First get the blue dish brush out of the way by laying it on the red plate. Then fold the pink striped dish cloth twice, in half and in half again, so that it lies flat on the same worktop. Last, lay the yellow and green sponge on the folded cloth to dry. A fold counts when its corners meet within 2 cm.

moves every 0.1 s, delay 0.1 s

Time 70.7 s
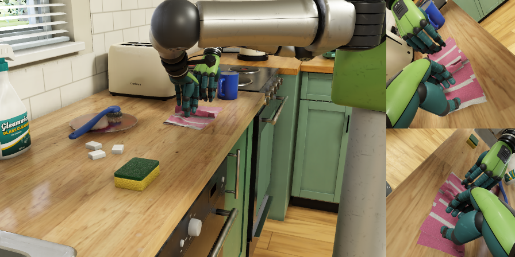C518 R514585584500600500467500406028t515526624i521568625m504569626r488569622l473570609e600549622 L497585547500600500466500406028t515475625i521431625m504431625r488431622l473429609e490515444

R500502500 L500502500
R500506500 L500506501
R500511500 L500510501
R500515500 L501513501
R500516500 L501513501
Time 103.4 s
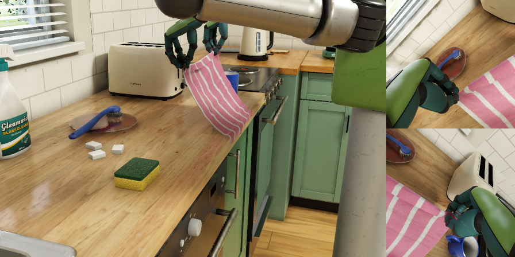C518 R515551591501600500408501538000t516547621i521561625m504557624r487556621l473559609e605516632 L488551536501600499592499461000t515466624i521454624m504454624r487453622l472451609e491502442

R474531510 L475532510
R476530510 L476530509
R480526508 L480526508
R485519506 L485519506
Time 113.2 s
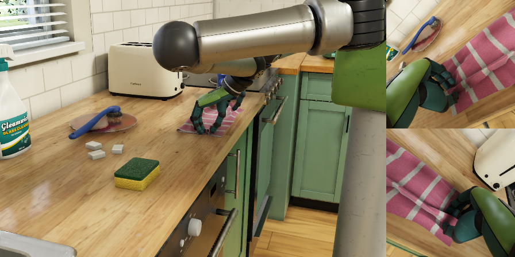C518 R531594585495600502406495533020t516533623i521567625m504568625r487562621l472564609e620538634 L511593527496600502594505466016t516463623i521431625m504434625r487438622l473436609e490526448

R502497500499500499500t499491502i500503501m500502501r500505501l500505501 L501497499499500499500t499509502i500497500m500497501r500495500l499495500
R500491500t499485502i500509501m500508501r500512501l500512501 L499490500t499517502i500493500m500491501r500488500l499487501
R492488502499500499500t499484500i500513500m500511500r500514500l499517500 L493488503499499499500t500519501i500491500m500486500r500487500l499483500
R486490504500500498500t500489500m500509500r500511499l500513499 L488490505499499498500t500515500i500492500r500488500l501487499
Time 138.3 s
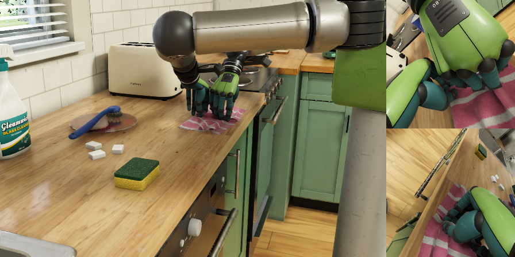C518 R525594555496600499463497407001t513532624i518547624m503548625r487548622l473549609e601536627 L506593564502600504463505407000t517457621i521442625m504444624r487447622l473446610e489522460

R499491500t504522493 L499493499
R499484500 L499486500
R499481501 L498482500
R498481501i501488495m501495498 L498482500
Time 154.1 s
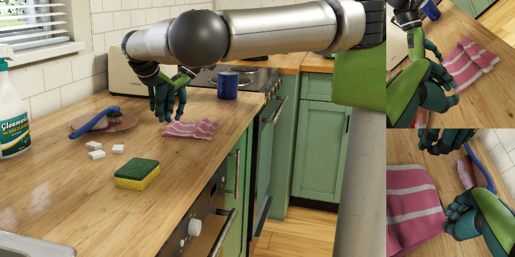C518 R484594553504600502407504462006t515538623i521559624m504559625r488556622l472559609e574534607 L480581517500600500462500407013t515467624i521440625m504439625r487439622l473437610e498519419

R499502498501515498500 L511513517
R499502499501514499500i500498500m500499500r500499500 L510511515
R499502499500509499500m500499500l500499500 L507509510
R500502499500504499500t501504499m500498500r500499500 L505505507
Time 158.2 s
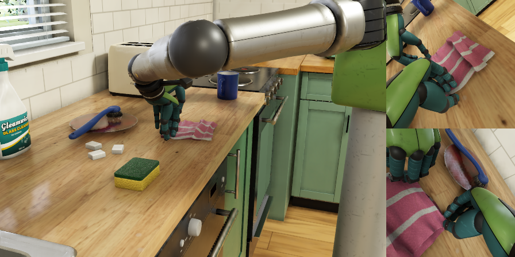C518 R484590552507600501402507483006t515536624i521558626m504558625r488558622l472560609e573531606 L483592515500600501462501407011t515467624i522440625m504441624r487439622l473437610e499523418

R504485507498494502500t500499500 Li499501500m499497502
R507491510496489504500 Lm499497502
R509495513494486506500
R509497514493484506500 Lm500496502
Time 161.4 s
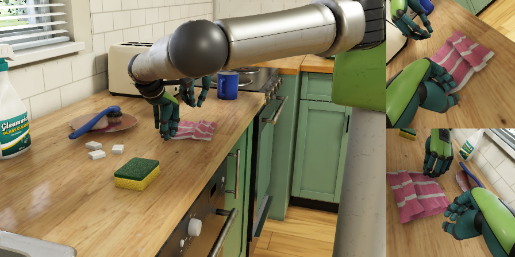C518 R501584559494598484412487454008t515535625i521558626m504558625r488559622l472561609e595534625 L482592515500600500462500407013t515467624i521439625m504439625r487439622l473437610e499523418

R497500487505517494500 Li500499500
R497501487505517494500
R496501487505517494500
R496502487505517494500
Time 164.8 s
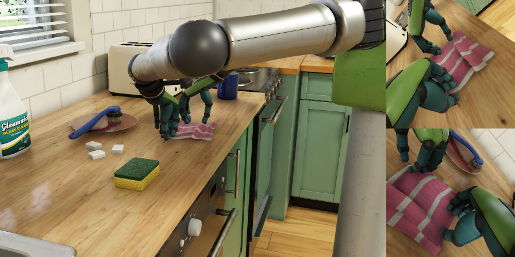C518 R501593547503600499400503509039t515519624i521576625m504572625r488572622l472574610e579536611 L482592515500600500462501407013t515467624i521439626m504439625r487439622l473437610e499523418

R502501500t500494500m500503500 Li500499500
Rt500497500i500503500
Rt500505500i500500501m500498500r500496500l500496500
Rt501511499i500496500
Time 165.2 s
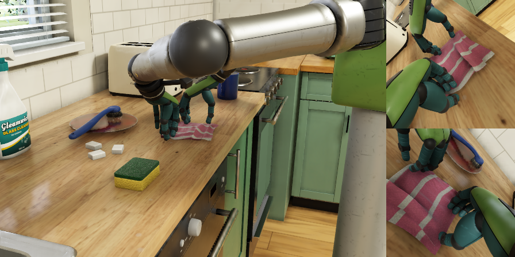C518 R502593547503600499400503509048t515514624i521579625m504575625r487576622l472578610e579535612 L482592515500600500462500407013t515467624i521439625m504439625r487439622l473437610e499523418

Rt501515499i500493500m500496500
Rr500498500l500498500
Ri500495500m500497500r500497500l500497500
Rt500502500m500497500r500496500l500496500
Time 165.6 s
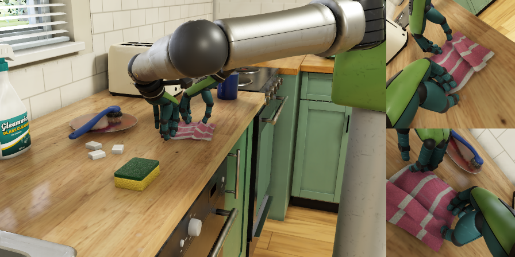C518 R502593547503600499400503509029t516528623i521574625m504571625r488571622l472573610e579535612 L482592515500600500462500407013t515467624i521439625m504439625r487439622l473437610e499523418

Rt500500501r500496500l500496500
R501500500t499498501m500498500r500497500l500496500
R502498500r500497500 Lm499496503
R503496501i500498500m500498500l500497500
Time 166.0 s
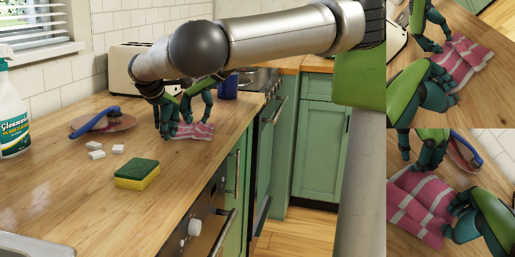C518 R502593547503600499400503509028t515528624i521572625m504568625r488566622l472568610e579535612 L482592515500600500462500407013t515467624i521439625m504439625r487439622l473437610e499523418

R504495501r500498500 Li499499500
R504494501 Lm500495502
R505491500r500499500
R506489498501499501500t500503500i500498500m500499500r500499500
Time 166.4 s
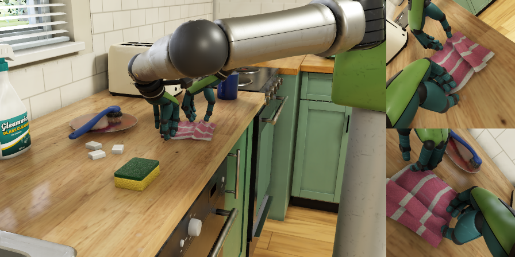C518 R504590547503600499400503509027t515527624i521570625m504567625r488564622l472566610e580534613 L483592515500600500462501407013t515467624i520439625m504440626r487439622l473437610e499523418

R509492497502495505500t500500501i501500500r500501500l500501500 Li501500500
R508496497502494505500t500502500i500496500m500498500
Ri500496500m500499500 Lm500495502
Ri500496500
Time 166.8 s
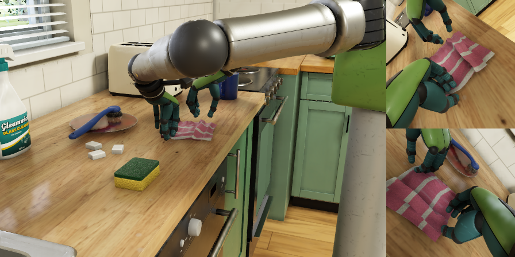C518 R507587546498600502400498503023t515528625i521568625m504565625r488565622l472567610e582533615 L482592515500600500462500407013t515467624i521439625m504440626r487439622l473437610e499523418

Rt500504499i500501500
Rt500508498i500499499m500498499 L500500500500500500500
Rt501511497i500497499m500497499
Lm500495501
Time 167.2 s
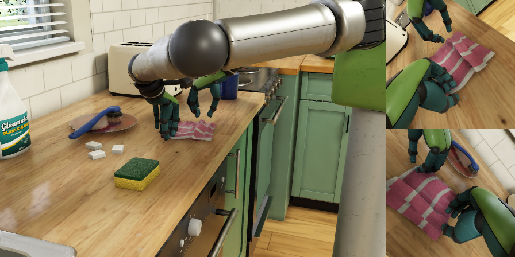C518 R507587546498600502400498503016t515534623i521566625m504564625r488565622l472567610e582533615 L482592515500600501463501407014t515467624i521439625m504438626r487439622l473437610e499523417

hold
Rt500501500i500499500 Lm500497501
Rt499489503i500502501m500503501
R502500500500497501500t499486503i500504501m500505501r500503500l500503500 Lm499499501
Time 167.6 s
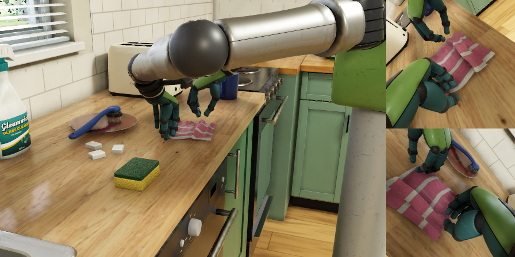C518 R507587546498600502400498503010t516538622i521563624m504563624r488565622l472567610e582533615 L482592515500600501462501407014t515467624i521439625m504437626r487439622l473437610e499523418

R504500498501491502500i500504501 Li500501500
R506501498501487504500
R507501498501485504500 Lm500499500
R507502497501483504500
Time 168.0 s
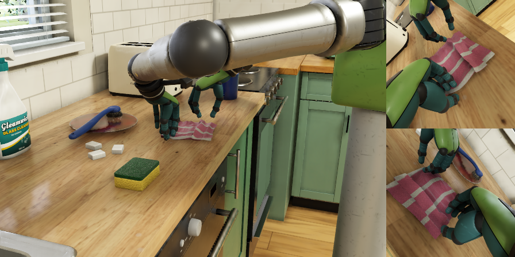C518 R509588545493600503401493486026t515526624i521567625m504567625r488568622l472570610e585533618 L482592515500600501462501407014t515467624i521439626m504438626r487439622l473437610e499523418

R507502497501483504500 Lm500499500
R507502497501483505500 Lm500499500
R507501498501483505500e510493509 Lm500500501
R505503499501487503500
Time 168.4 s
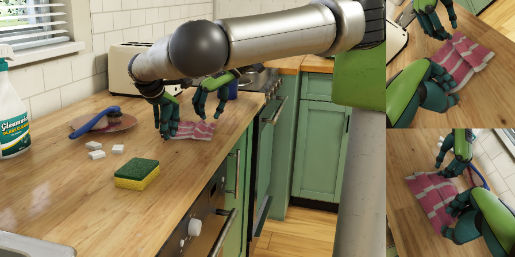C518 R512588544485599502409487461026t515526624i521567625m504567625r488568622l472570610e590531622 L482592515500600501462501407013t515467624i521439625m504438625r487439622l473437610e499523418

R503505499500493501500
R502508499 Li499501500m501500500
R501509500
R500509500
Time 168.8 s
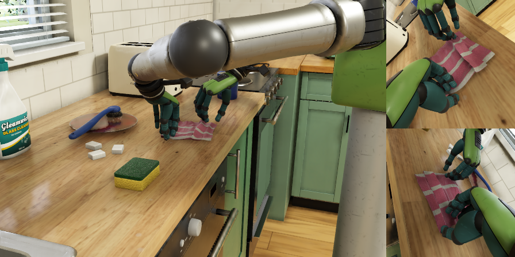C518 R513591544484599501412486455026t515526624i521567625m504567625r488568622l472570610e591532623 L482592515500600501462501407013t515467624i520440626m504439626r487439622l473437610e499523418

R499508500
R500505500
R500502500 Li501500499m499500499
hold
R500502500 Lm499500500
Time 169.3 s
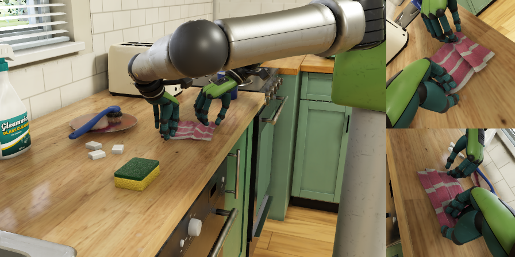C518 R512593544484599501412487455026t515526624i521567625m504567625r488568622l472570610e591533622 L482592515500600501462501407013t515467624i521440625m504439625r487439622l473437610e499523418

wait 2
Li500500501
R500502500500501500500t500502500i500499500r500495500l500495500
R500502501500502501500t501506499i500497499m500499500r500494500l500494500
R500502502499503501500t501510498i500495499m500498500
R500502502499503502500t501511497i500494498m500497499 Lm501500501
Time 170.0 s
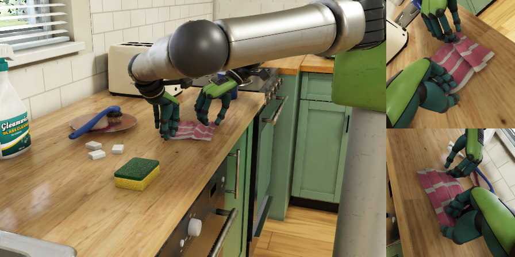C518 R512593544484599501411486458019t516531623i521565625m504566625r488563622l472564610e591535622 L482592515500600501462501407013t515467624i521439626m504439625r487439622l473437610e499523418

R499501502499503503500r500498500
R500501502498503504500t500504499m500498499l500499500
R500500501498503503500i500498500
hold
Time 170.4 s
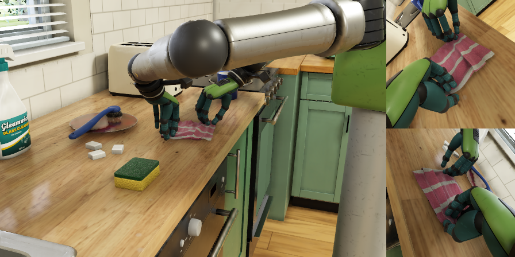C518 R512594545479598500410481462009t516539621i521561624m504564624r488561622l473563610e594538623 L482592515500600501462501407012t515467624i521439626m504440626r487439622l473437610e499523418

Rt500501500m500499500r500499500l500499500 Lm500499500
Rt500502500i500499500m500498500l500498500
Ri500498500r500499500
R501499500t500500501i500499500m500499500l500500499
R501496501t499495502i500502501m500502501r500503500l500503500 Lm499499500
R501492501t499489502i500506501m500504501r500506500l500506500 Li499500499
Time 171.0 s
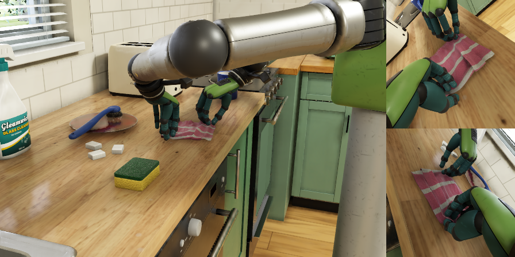C518 R512593544479598500409481462006t516540622i521559624m504562624r488560622l473562609e594538623 L482592515500600501462501407013t515467624i521439626m504439625r487439622l473437610e499523418

R500489502t499489502i500507501m500504501r500507500l500507500
R500488502
R499487502l500502500e498487503
R499490502e498489502
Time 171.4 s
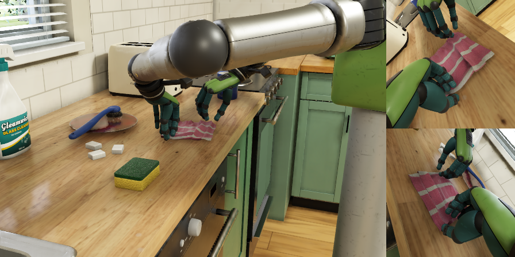C518 R513589545479598500409481462023t515528624i521566625m504566625r488567622l473569609e594534624 L482592515500600501462501407013t515467624i520439625m504439625r487439622l473437610e499523418

Rt500499500
Li501500501
Lm501499500
hold
hold
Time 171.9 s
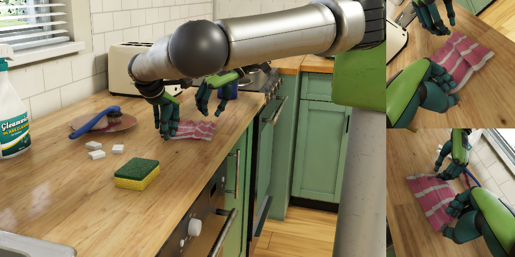C518 R512587546479598500409481462024t515527624i521567625m504566625r488567622l473569609e594533624 L482592515500600501462501407013t515467624i521439626m504439625r487439622l473437610e499523418

R497501499499498504500
R494503498497496507500 Lm500500501
R493504499496496508500
R494505499496497508500
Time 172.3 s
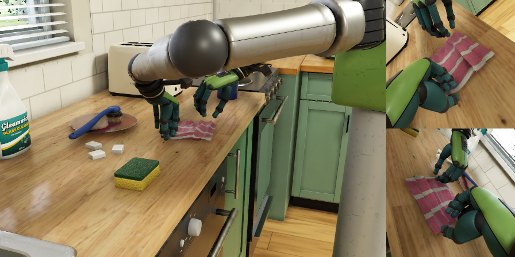C518 R510588545471596495413472459024t515527624i521567625m504566625r488567622l473569609e596537625 L482592515500600501462501407013t515467624i521439626m505439625r487439622l473437610e499523418

R497506500498498505500 Lm499500500
R500507500
R502507500
R502506500
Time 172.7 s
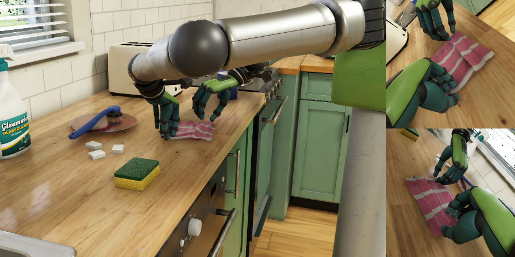C518 R509590545467594493415468458024t515527624i521567625m504566625r488567622l473569609e599541625 L482592515500600501462501407013t515467624i521439626m504439625r487439622l473437610e499523418

R502506500
R501505499
R501503500 L500496500i500500499
L500491500t500503500i500497499m500496500r500497500l500497500
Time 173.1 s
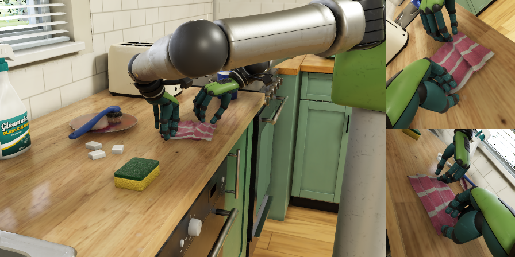C518 R510592545467594493415468458023t514528624i521567625m504566625r488567622l473569609e599542625 L483592515500600500462501407012t515467624i521439625m504439625r487439622l473437610e499523418

R500498500 L499485499t500509500i500491500m500491500r500491500l500492500
R500494500t501498500 L497480496t500513500i500487500m500487500r501490499l500487500
R499490502 L493477488r500490500
R498488506 L490477480
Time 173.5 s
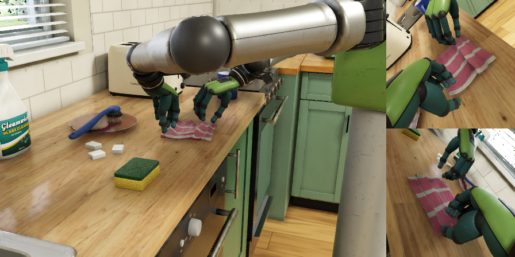C518 R510590545467594493415468458024t515527624i521567625m504566625r488567622l473569609e599541625 L481584512500600500462500407036t515478624i521428625m504427625r488429622l473425610e501520415

R495488512 L488478477
R493488516t500501500 L489480479t500501500
R494491515 L492486485
R496494510 L495491491
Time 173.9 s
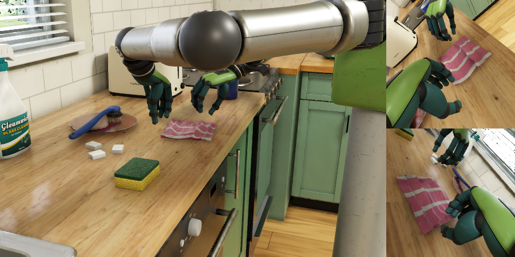C518 R508585551467594493415468458024t515527624i521567625m504566625r488567622l473569609e600535628 L477575504500600501462501407040t515480624i521426625m504426625r487426622l473423610e504518409

R498497505 L498496495
L499499499
hold
hold
R501500504499499500500 L500500495500495500500t500503500i500497501m500497500r500496500l500497500
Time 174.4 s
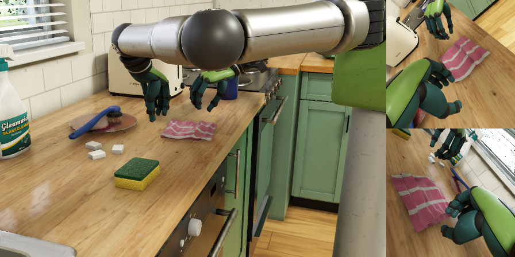C518 R507584552467594493415468458024t515528624i521567625m504566625r488567622l473569609e601534628 L476574503500600500462500407040t515480624i521426625m504426625r487426622l473423610e504518409

R502500508498498501500e507493505 L499501490500490500500t500509500i500491501m500491500r500491500l500491500
R504500516498497501500 L498501485500487500500t500514500i500486500m501486500r500486500l500489500
R506500524497495501500 L498501483500484500500t500515500i500485500m501486500r500485500l500490499
R509501533496493501500 L498501482500483500500
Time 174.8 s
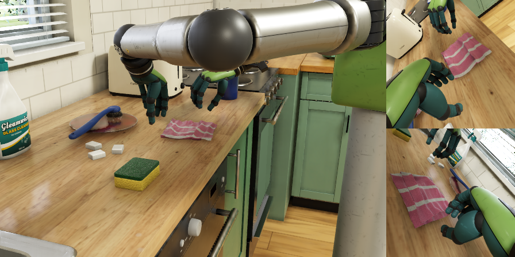C518 R508584557467594490417466456024t515528624i521567625m504566625r488567622l473569609e606529632 L475575498500600500477500403061t515491624i521415626m504414625r487414622l472412610e510517402

R510500536495492501500 L498501482500483500500l500495498
R508500534495493501500 L497502481500483500500
R507499529496494501500 L497502481500482500500
R505499520497496501500 L498501482500483500500
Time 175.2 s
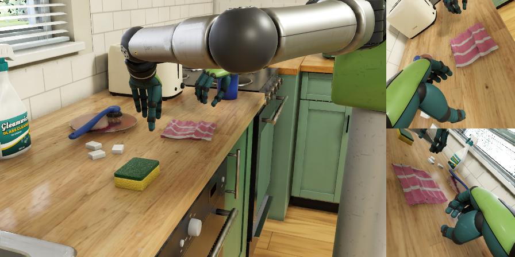C518 R513584571466592480423461450024t515528624i521567625m504566625r488567622l473569609e610509634 L474575490500600501503501400075t515498624i521408626m504408625r487407622l473409608e517516394

R503499514 L498501481500483500500
R502501505 L498501482500483500500
R500501501500499500500 L498501481500482500500
L497501482500483500500
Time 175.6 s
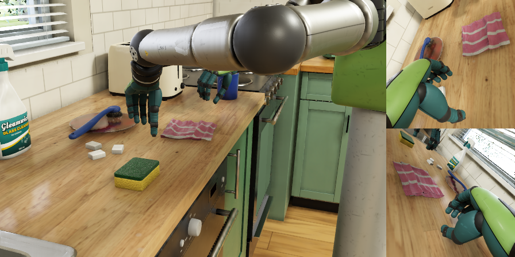C518 R514584576466591477425459448024t515528624i521567625m504566625r488567622l473569609e608502633 L473576482500600501529501404076t515499624i521408626m504408625r487407622l473409608e525515388

L497501482500483500500
L498502482500483500500
L498502481500483500500
L498501482499483500500e514501492
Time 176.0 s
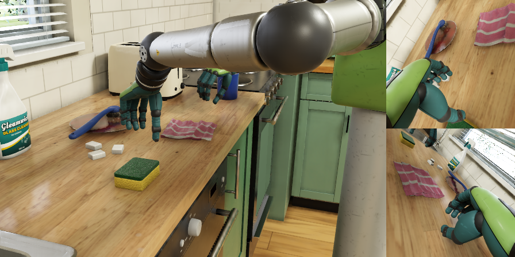C518 R514584576466591477425459448024t515528624i521567625m504566625r488567622l473569609e608502633 L472576474500600501553501415076t515499624i521408626m504408625r487407622l473409608e532514383

L497501482499482499500e514502493
L497501482500482500500
L498502481500483500500
L498501482500483500500
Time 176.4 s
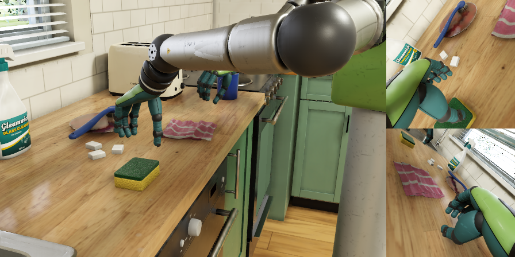C518 R514584575466591477425459448024t515528624i521567625m504566625r488567622l473569609e608502633 L470577465500600501575500434076t515499624i521408626m504408625r487407622l473409608e537514380

L497501481500483500500
L498501481500483500500
L498502482499483499500
L498502485499485499500
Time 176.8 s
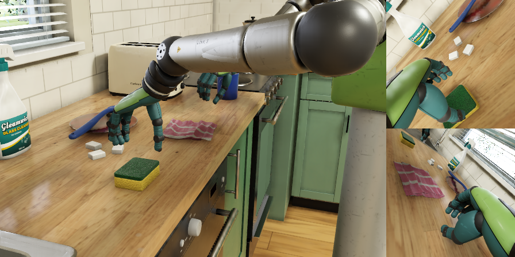C518 R514584575466591477425459448024t515528624i521567625m504566625r488567622l473569609e608502633 L469577458500600501588500453076t515499624i521408626m504408625r487407622l473409608e541514378

L498501488500488500500
hold
L500500498
L500500500499500500500
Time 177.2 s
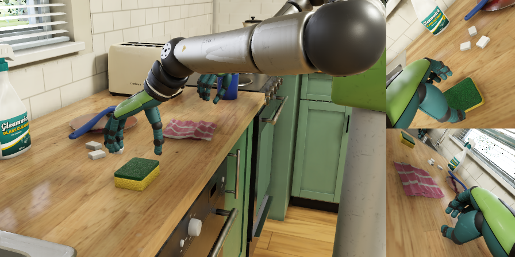C518 R514584575466591477425459448024t515528624i521567625m504566625r488567622l473569609e608502633 L469578454500600501594500466076t515499624i521408626m504408625r487407622l473409608e543513378

hold
L500500501500500500500
hold
L500503500
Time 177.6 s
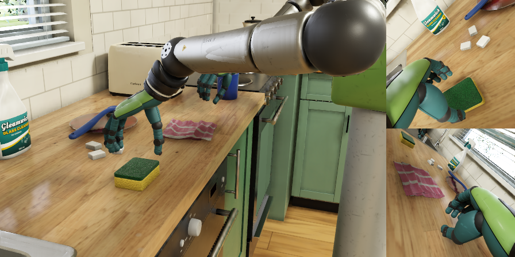C518 R514584576466591477425459448024t515528624i521567625m504566625r488567622l473569609e608502633 L469578454500600500594500466076t515499624i521408626m504408625r487407622l473409608e542513378

L501508500
L501514500
L501519500
L502521500
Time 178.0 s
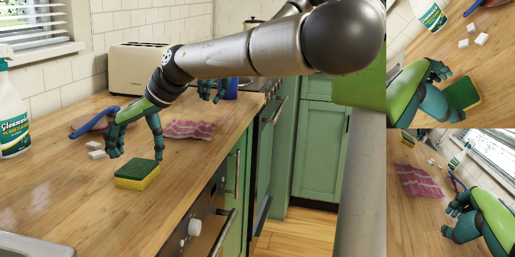C518 R514584576466591477425459448024t515528624i521567625m504566625r488567622l473569609e608502633 L469583454500600500594500466076t515499624i521408626m504408625r487407622l473409608e541513378

L502521500
L501516500
L501510500
L500504500
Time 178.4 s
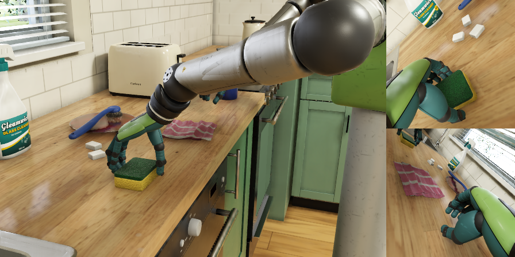C518 R514584576466591477425459448024t515528624i521567625m504566625r488567622l473569609e608502633 L469590454500600500594500466076t515499624i521408626m504408625r487407622l473409608e539513379

hold
L500500500
Lt500496500i500501500m500503500r500502499l499503501
Lt500491500i500507500m500508500r500507499l499509501
Lt500487500i500511500m500512500r500511500l499510500
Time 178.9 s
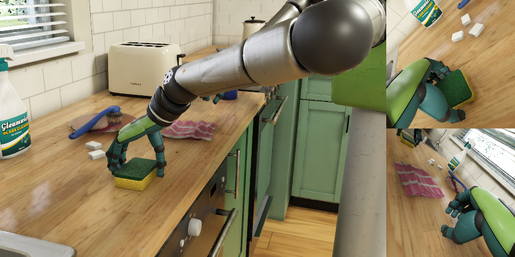C518 R514584576466591477425459448024t515528624i521567625m504566625r488567622l473569609e608502633 L469590454500600500594500466073t515497624i521408626m504410625r487408622l473412609e539513379

Lt500489500i500510500m500511500r500512500l500504499
Lt500496500i500504500m500505500r500505500l500502499
Lt500496500i500504500m500504500r500504500
Li500504500
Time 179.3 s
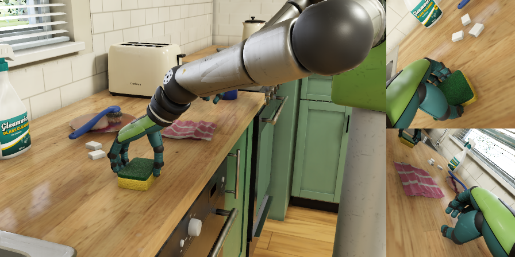C518 R514584576466591477425459448024t515528624i521567625m504566625r488567622l473569609e608502633 L469590454500600500594500466056t515489624i521417626m504419626r487419621l473419609e539513379

hold
Lt500495500i500503500
Lt500493499i500503499m500503499r500505500l500504500
Lt500486499i500507499m500505499
Lt501481498i500510499m500506499r500505500
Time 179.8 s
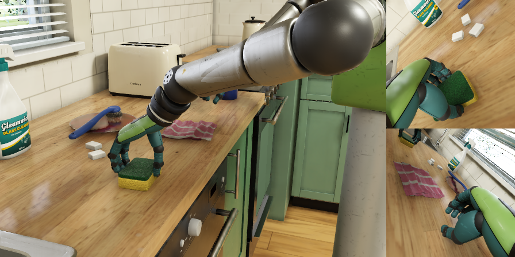C518 R514584576466591477425459448024t515528624i521567625m504566625r488567622l473569609e608502633 L469590454500600500594500466052t516488624i521421625m504421625r487423622l473422609e539513379

Lt501482498m500506499r500504500l500502500
Lt500485498i499508499m500506499r500505500l500504500
Lt499491498m500506499r500506500l500505500
Lt499494499i500505499r501506500
